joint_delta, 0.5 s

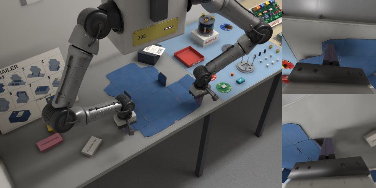R joints 21 41 -107 117 11 -72 -80, 95 -169 872, -1 -1 -100, -2 -100 1, 0. L joints 31 52 -119 115 8 -57 -78, 104 256 858, 0 -1 -100, -2 -100 1, 0. Torso joints 599. Base. Camera 1056 -609 2151, -62 34 -70, 50 87 -2

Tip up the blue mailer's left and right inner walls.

R485460503437491523508501 L487475505469498505507501 T499 B500501500
